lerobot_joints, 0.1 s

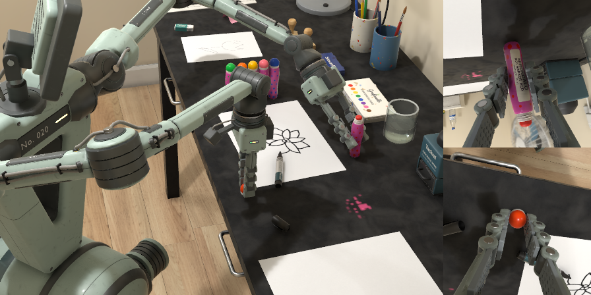R joints 110 -14 -96 72 -69 86 -139, 445 225 43, 0 -1 -100, -69 72 -1, 22. L joints 30 103 -39 104 121 -30 -28, 576 484 52, 74 -26 -62, 34 94 1, 24. Torso joints 179. Camera 1012 -817 1017, -41 69 -60, 86 52 0
{"right_j1.pos": 109.6, "right_j2.pos": -14.3, "right_j3.pos": -96.4, "right_j4.pos": 72.0, "right_j5.pos": -68.5, "right_j6.pos": 85.9, "right_j7.pos": -139.3, "right_grip.pos": 19, "left_j1.pos": 30.3, "left_j2.pos": 102.9, "left_j3.pos": -39.1, "left_j4.pos": 103.7, "left_j5.pos": 120.6, "left_j6.pos": -30.2, "left_j7.pos": -28.3, "left_grip.pos": 21, "t1.pos": 178.6}

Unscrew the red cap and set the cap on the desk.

{"right_j1.pos": 108.6, "right_j2.pos": -14.3, "right_j3.pos": -97.5, "right_j4.pos": 73.0, "right_j5.pos": -69.2, "right_j6.pos": 84.4, "right_j7.pos": -138.7, "right_grip.pos": 0, "left_j1.pos": 30.3, "left_j2.pos": 103.0, "left_j3.pos": -39.8, "left_j4.pos": 103.9, "left_j5.pos": 120.7, "left_j6.pos": -29.5, "left_j7.pos": -28.7, "left_grip.pos": 0, "t1.pos": 178.5}
